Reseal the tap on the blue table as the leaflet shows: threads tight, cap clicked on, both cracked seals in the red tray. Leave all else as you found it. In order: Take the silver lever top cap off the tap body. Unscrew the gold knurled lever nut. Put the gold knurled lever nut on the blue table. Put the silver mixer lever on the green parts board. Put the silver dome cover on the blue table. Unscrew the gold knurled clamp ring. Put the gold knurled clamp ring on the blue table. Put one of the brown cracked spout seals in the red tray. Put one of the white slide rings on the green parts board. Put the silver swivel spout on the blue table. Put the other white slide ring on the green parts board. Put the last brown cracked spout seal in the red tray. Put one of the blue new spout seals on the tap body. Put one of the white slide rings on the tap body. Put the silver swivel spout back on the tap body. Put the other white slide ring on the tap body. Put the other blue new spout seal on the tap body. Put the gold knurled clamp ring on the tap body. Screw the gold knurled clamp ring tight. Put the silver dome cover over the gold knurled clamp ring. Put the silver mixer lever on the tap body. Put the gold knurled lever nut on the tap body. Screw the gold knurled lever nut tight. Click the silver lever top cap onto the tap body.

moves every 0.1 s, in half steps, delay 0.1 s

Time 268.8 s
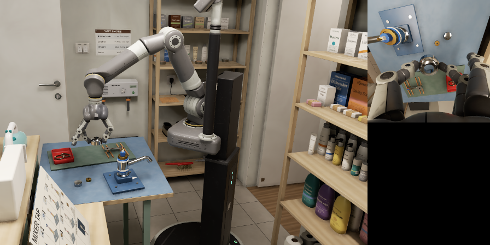C520 R405657630499600500401499483045t500465675i530599675m500534678r470603673e486544666

R604496476502544499500
R599502476502540499500
R577502482499530498500
R549502489499520498500
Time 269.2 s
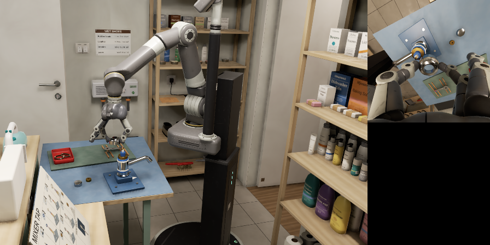C520 R427655624499600500402499518045t500465675i530599675m500534678r470603673e500538671

R522502494501510497500
hold
hold
hold
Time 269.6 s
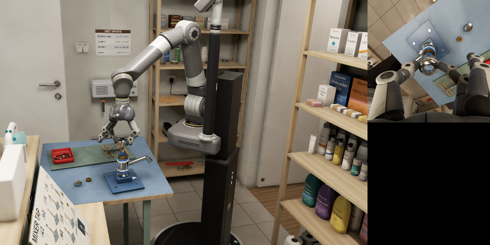C520 R434656623500600500404500527045t500465675i530599675m500534678r470603673e503537673

R502504499
R502514499
R500528500
R501542502
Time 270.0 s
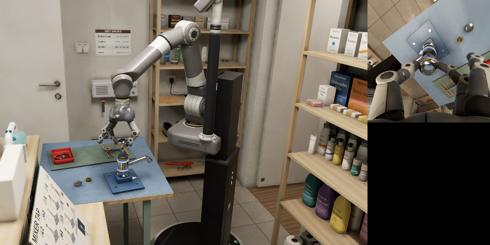C520 R434657623500600500404500527045t500465675i530599675m500534678r470603673e503537672

R501550502
R500550500
R500542500
R498532501e494506481
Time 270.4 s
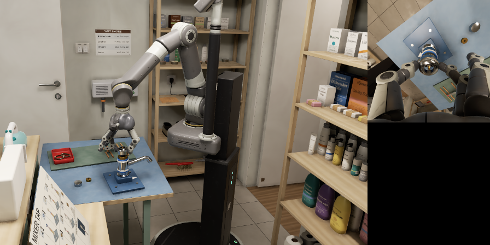C520 R434668623501600501404501527045t500465675i530599675m500534678r470603673e499539668

R501518502
hold
hold
hold
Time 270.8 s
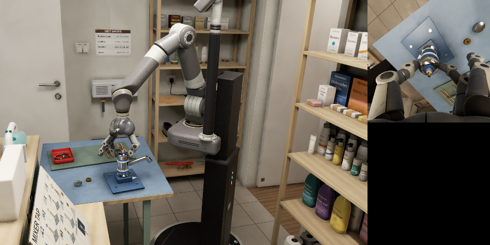C520 R434672623500600500404500527045t500465675i530599675m500534678r470603673e498540665

R500500500t500510498i500499500m500483496r500504498
Rt500503499m500494499r500501499
Rt500499500i500501500m500501500r500501500
Rt500498500i500501500m500502500r500499501
